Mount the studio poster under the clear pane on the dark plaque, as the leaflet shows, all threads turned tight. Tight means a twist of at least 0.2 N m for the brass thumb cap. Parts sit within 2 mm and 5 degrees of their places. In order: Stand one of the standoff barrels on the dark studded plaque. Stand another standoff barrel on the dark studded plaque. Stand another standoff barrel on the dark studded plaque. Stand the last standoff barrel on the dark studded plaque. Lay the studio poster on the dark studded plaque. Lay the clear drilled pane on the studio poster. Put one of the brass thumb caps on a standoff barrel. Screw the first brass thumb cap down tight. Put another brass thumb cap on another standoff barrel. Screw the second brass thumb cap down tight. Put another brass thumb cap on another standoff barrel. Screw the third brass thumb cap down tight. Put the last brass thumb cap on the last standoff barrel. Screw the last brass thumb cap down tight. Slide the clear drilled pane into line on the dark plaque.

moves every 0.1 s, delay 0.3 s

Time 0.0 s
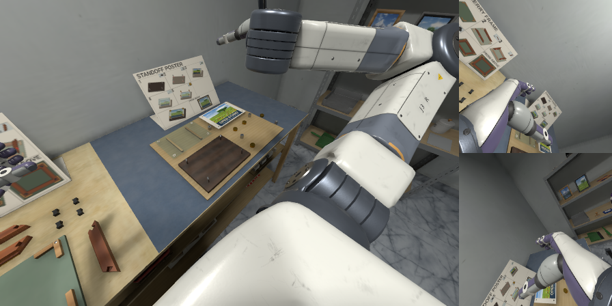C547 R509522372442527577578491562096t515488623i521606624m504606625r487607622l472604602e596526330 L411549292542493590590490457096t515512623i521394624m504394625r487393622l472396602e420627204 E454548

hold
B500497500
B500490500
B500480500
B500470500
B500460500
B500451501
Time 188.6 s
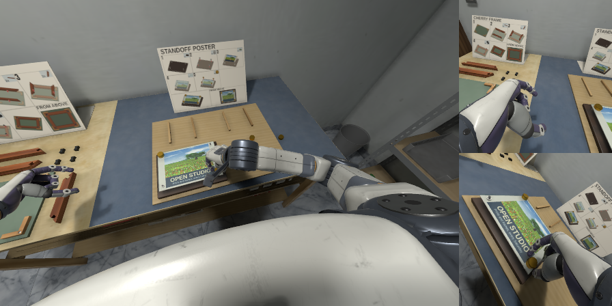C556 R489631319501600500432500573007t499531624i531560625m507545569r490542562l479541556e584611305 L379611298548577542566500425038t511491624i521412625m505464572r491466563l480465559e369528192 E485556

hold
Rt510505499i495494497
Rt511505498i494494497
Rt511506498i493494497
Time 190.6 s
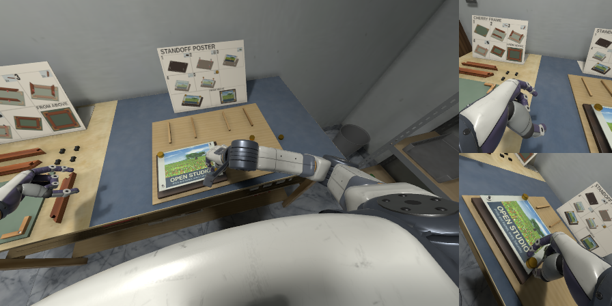C556 R489631319501600500432500573004t500533624i530559625m507545569r490542562l479541556e584611305 L379611298548577542566500425038t511491624i521412625m505464572r491466563l480465559e369528192 E485556

Rt509505499i495494498
Rt510505498i494494497
Rt511506498i493494497
Rt511507498i493493497
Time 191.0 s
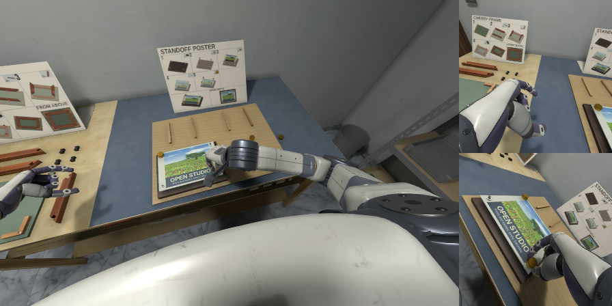C556 R489631319501600500432500573003t503533624i528558625m507545569r490542562l479541556e584611305 L379611298548577542566500425038t511491624i521412625m505464572r491466563l480465559e369528192 E485556

Rt511508498i494492497
Rt510509497i496491497
Ri497491497
Rt504500500i498501500
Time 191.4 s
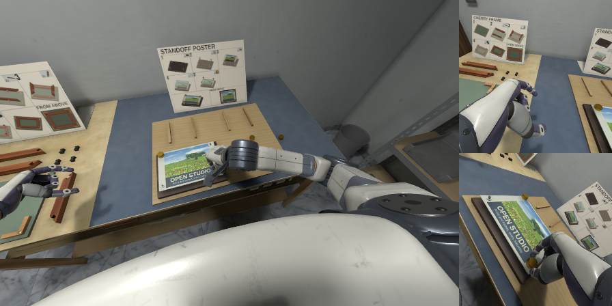C556 R489631319501600500432500573010t509529624i520562626m507545569r490542562l479541556e584611305 L379611298548577542566500425038t511491624i521412625m505464572r491466563l480465559e370528192 E485556

Rt502497500i499504500
Rt500496500i500505500
Rt496497500i504503500
Rt490501500i510499500
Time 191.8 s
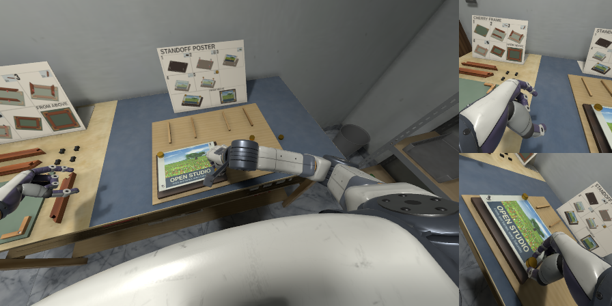C556 R489631319501600500432500573013t514527624i515564626m507545569r490542562l479541556e584611305 L379611298548577542566500425038t511491624i521412625m505464572r491466563l480465559e369528192 E485556

Rt486505500i514495500
Rt487508500i512493500
Rt494508499i505492499
Rt502510499i498491498
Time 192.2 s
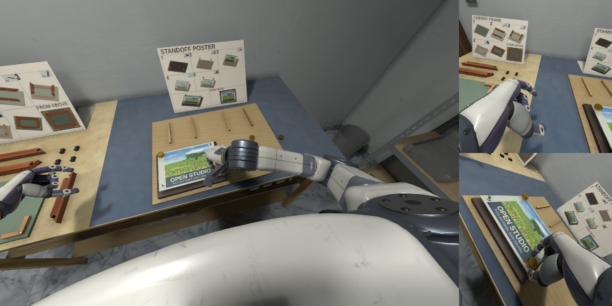C556 R489631319501600500432500573016t508525624i522567626m507545569r490542562l479541556e584611305 L379611298548577542566500425038t511491624i521412625m505464572r491466563l480465559e370528192 E485556

Rt508511499i494489497
Rt510507500i495492498
hold
Rt509505499i495494498
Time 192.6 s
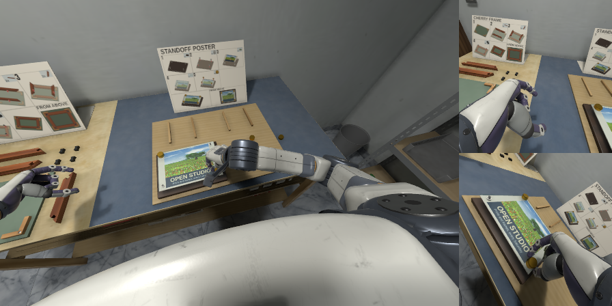C556 R489631319501600500432500573003t501534624i529558625m507545569r490542562l479541556e584611305 L379611298548577542566500425038t511491624i521412625m505464572r491466563l480465559e369528192 E485556

Rt509505499
Rt511506498i494494497
Rt511507498i494493497
Rt511507498i493493497
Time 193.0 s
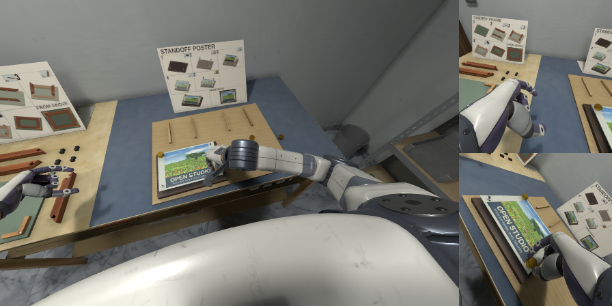C556 R489631319501600500432500573004t503533624i527559626m507545569r490542562l479541556e584611306 L379611298548577542566500425038t511491624i521412625m505464572r491466563l480465559e369528192 E485556

Rt511509498i494492497
Rt510510497i496491497
Rt505500500i497500500
Rt502498500i498503500
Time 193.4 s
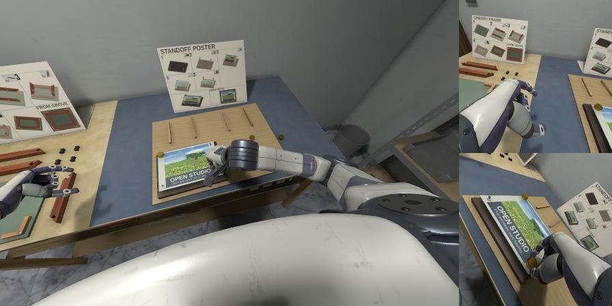C556 R489631319501600500432500573010t509529624i520563626m507545569r490542562l479541556e584611305 L379611298548577542566500425038t511491624i521412625m505464572r491466563l480465559e369528192 E485556

Rt501496500i499505500
Rt499497499i502503499
Rt493499499i508501499
Rt487503500i513496500
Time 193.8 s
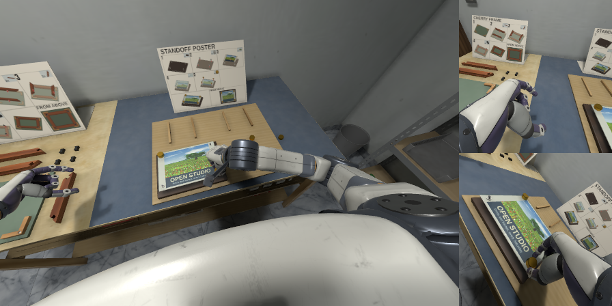C556 R489631319501600500432500573014t514527625i515565626m507545569r490542562l479541556e584611305 L379611298548577542566500425038t511491624i521412625m505464572r491466563l480465559e369528192 E485556

Rt486507500i514493500
Rt491508500i508492500
Rt499509500i500492499
Rt506510499i495490498
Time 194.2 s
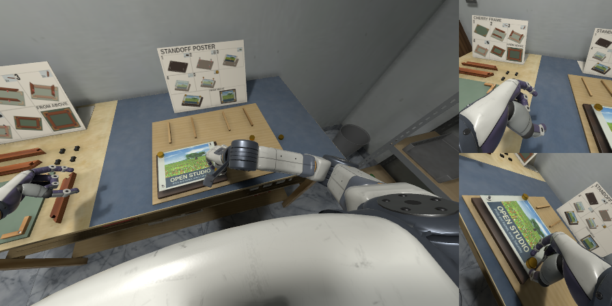C556 R489631319501600500432500573015t505526624i526566625m507545569r490542562l479541556e584611305 L379611298548577542566500425038t511491624i521412625m505464572r491466563l480465559e370528192 E485556

Rt508510499i494490498
Rt509506499i495493498
hold
Rt510505499i495494497
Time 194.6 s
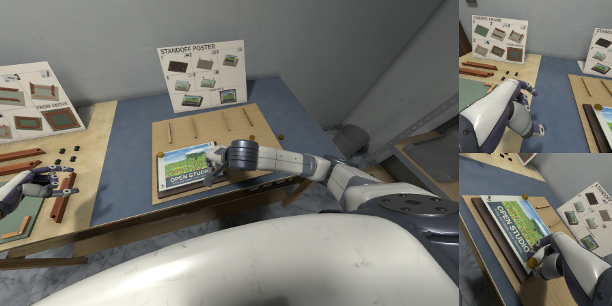C556 R489631319501600500432500573002t501534624i529558625m507545569r490542562l479541556e584611305 L379611298548577542566500425038t511491624i521412625m505464572r491466563l480465559e370528192 E485556

Rt510506499i494494497
Rt511506498i494494497
Rt511507498i493493497
Rt511508497
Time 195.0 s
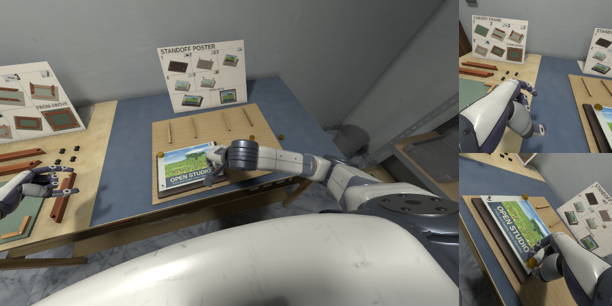C556 R489631319501600500432500573005t504532624i526559626m507545569r490542562l479541556e584611305 L379611298548577542566500425038t511491624i521412625m505464572r491466563l480465559e370528192 E485556

Rt510509497i495491497
hold
Rt503499500i498502500
Rt501496500i499504500
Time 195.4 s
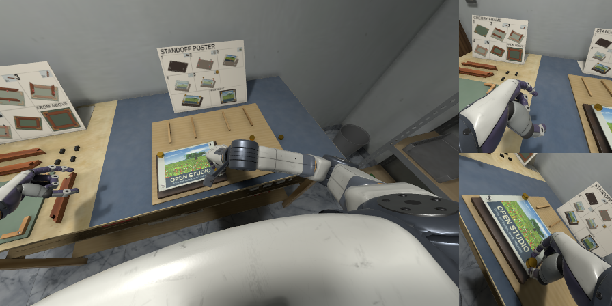C556 R489631319501600500432500573011t512528624i518563626m507545569r490542562l479541556e584611305 L379611298548577542566500425038t511491624i521412625m505464572r491466563l480465559e369528192 E485556

Rt500496500i501504500
Rt495498500i505502500
Rt489502500i511499500
Rt485506500i514495500
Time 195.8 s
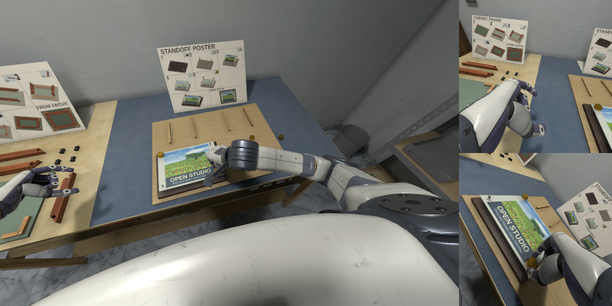C556 R489631319501600500432500573015t515526624i515566626m507545569r490542562l479541556e584611305 L379611298548577542566500425038t511491624i521412625m505464572r491466563l480465559e369528192 E485556

Rt488508500i511493500
Rt496508500i504492499
Rt504510499i497490498
Rt508511499i494489497
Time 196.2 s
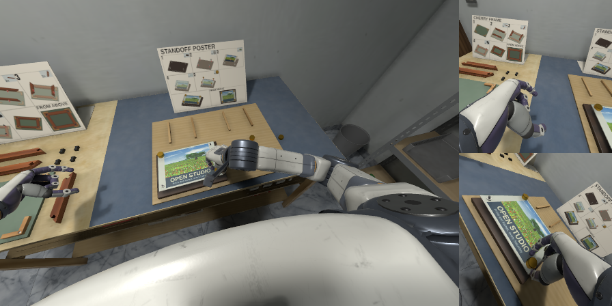C556 R489631319501600500432500573012t503527624i528564626m507545569r490542562l479541556e584611305 L379611298548577542566500425038t511491624i521412625m505464572r491466563l480465559e369528192 E485556

Rt509507500i495492498
Rt509506500i495493498
Rt509505499i495494498
R500501500t510506498i494494497
Rt511506498i494494497
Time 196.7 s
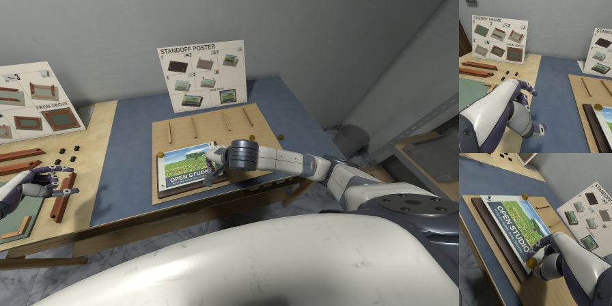C556 R489631319501600500432500573002t502534624i529558625m507545569r490542562l479541556e584611305 L379611298548577542566500425038t511491624i521412625m505464572r491466563l480465559e369528192 E485556

Rt511507498i493493497
Rt511508498i494492497
Rt510509497i495492497
Ri497491497
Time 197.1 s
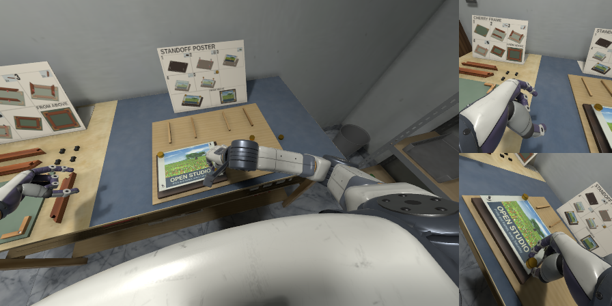C556 R489631319501600500432500573007t505531624i524561626m507545569r490542562l479541556e584611305 L379611298548577542566500425038t511491624i521412625m505464572r491466563l480465559e370528192 E485556

Rt504500499i497501499
Rt502497500i498503500
Rt501496500i499504500
Rt497497500i503503500
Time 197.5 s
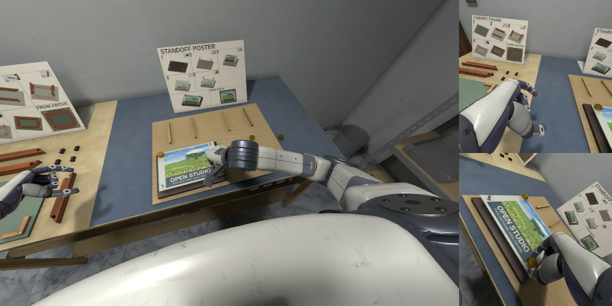C556 R489631319501600500432500573011t513528624i517563626m507545569r490542562l479541556e584611305 L379611298548577542566500425038t511491624i521412625m505464572r491466563l480465559e370528192 E485556

Rt491500500i509500500
Rt486504500i514496500
Rt486507500i513493500
Rt493508500i507492500
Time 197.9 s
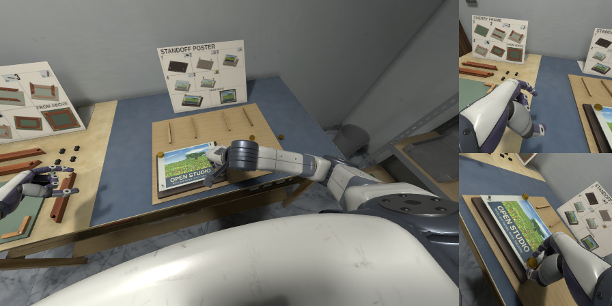C556 R489631319501600500432500573016t515525624i516567626m507545569r490542562l479541556e584611305 L379611298548577542566500425038t511491624i521412625m505464572r491466563l480465559e370528192 E485556

Rt501510500i499491499
Rt507511499i494490497
Rt508510499i494490497
Rt509506499i496493497
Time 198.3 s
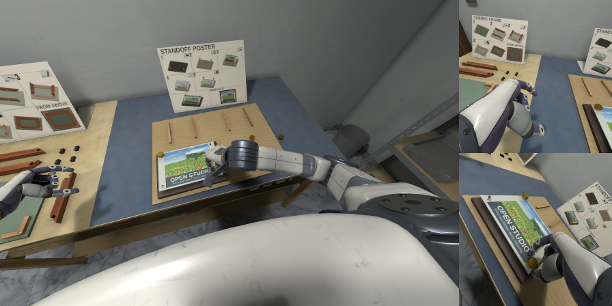C556 R489631319501600500432500573008t499530624i531561626m507545569r490542562l479541556e584611305 L379611298548577542566500425038t511491624i521412625m505464572r491466563l480465559e369528192 E485556

Ri495494498
Rt510505499
Rt511506498i494494497
Rt511506498i494493497
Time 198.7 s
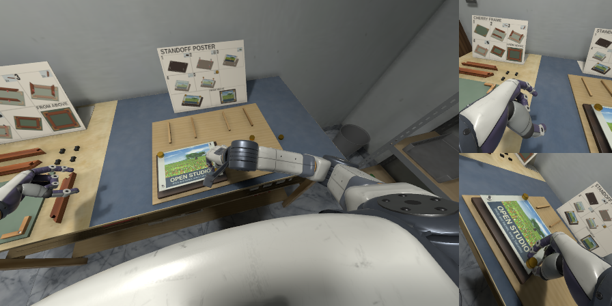C556 R489631319501600500432500573003t502534624i528558625m507545569r490542562l479541556e584611305 L379611298548577542566500425038t511491624i521412625m505464572r491466563l480465559e369528192 E485556

Rt511507498i493493497
Rt511508498i494492497
Rt510510497i495491497
hold
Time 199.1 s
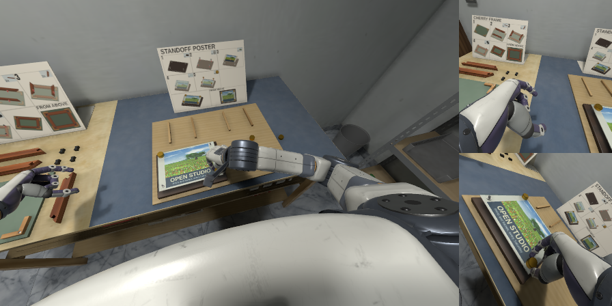C556 R489631319501600500432500573009t507530624i523562626m507545569r490542562l479541556e584611305 L379611298548577542566500425038t511491624i521412625m505464572r491466563l480465559e370528192 E485556

Rt502498499i498502499
Rt501496500i500505500
Rt499496500i502504500
Rt493498500i506502500
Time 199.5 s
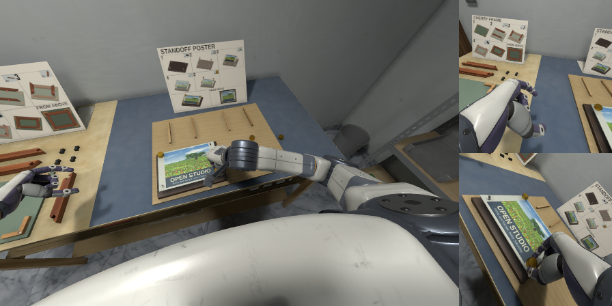C556 R489632319501600500432500573011t515528624i515563626m507545569r490542562l479541556e584611305 L379611298548577542566500425038t511491624i521412625m505464572r491466563l480465559e369528192 E485556

Rt487502500i512497500
Rt485506500i514494500
Rt490508500i510492500
Rt498509500i503492499
